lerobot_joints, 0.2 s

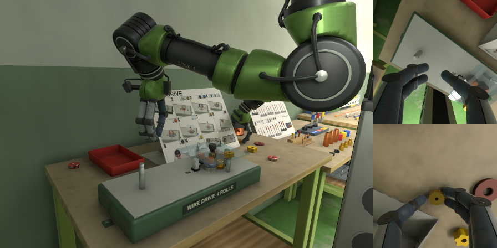R joints 42 -4 83 40 -68 100, 398 -417 18, -1 0 -100, -89 -45 1, 32, tips 0 -25 145, 12 24 147, -12 24 147. L joints 12 -19 126 41 -100 104, 349 206 193, 0 0 -100, 28 -96 0, 22, tips 0 20 146, 12 -19 146, -12 -20 147. Torso joints 828. Base. Camera -65 609 360, 59 -77 -24, -79 -62 3
{"right_j1.pos": 41.8, "right_j2.pos": -3.7, "right_j3.pos": 83.0, "right_j4.pos": 39.8, "right_j5.pos": -68.2, "right_j6.pos": 99.9, "right_grip.pos": 25, "right_thumb_x.pos": 0.0, "right_thumb_y.pos": -24.6, "right_thumb_z.pos": 145.5, "right_index_x.pos": 11.5, "right_index_y.pos": 24.0, "right_index_z.pos": 146.7, "right_middle_x.pos": -11.5, "right_middle_y.pos": 24.2, "right_middle_z.pos": 146.8, "left_j1.pos": 11.9, "left_j2.pos": -18.7, "left_j3.pos": 125.7, "left_j4.pos": 40.5, "left_j5.pos": -100.3, "left_j6.pos": 104.4, "left_grip.pos": 18, "left_thumb_x.pos": 0.0, "left_thumb_y.pos": 20.0, "left_thumb_z.pos": 145.6, "left_index_x.pos": 11.5, "left_index_y.pos": -19.1, "left_index_z.pos": 146.3, "left_middle_x.pos": -11.5, "left_middle_y.pos": -19.6, "left_middle_z.pos": 146.9, "t1.pos": 828.0, "forward.pos": 0.0, "left.pos": 0.0, "turn_left.pos": 0.0}

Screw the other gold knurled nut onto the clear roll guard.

{"right_j1.pos": 41.8, "right_j2.pos": -3.8, "right_j3.pos": 83.0, "right_j4.pos": 39.8, "right_j5.pos": -68.2, "right_j6.pos": 100.0, "right_grip.pos": 18, "right_thumb_x.pos": 0.0, "right_thumb_y.pos": -19.6, "right_thumb_z.pos": 145.4, "right_index_x.pos": 11.5, "right_index_y.pos": 19.0, "right_index_z.pos": 146.7, "right_middle_x.pos": -11.5, "right_middle_y.pos": 18.2, "right_middle_z.pos": 146.9, "left_j1.pos": 11.9, "left_j2.pos": -18.7, "left_j3.pos": 125.7, "left_j4.pos": 40.5, "left_j5.pos": -100.3, "left_j6.pos": 104.4, "left_grip.pos": 17, "left_thumb_x.pos": 0.0, "left_thumb_y.pos": 19.9, "left_thumb_z.pos": 145.6, "left_index_x.pos": 11.5, "left_index_y.pos": -18.8, "left_index_z.pos": 146.7, "left_middle_x.pos": -11.5, "left_middle_y.pos": -19.5, "left_middle_z.pos": 146.9, "t1.pos": 828.0, "forward.pos": 0.0, "left.pos": 0.0, "turn_left.pos": 0.0}
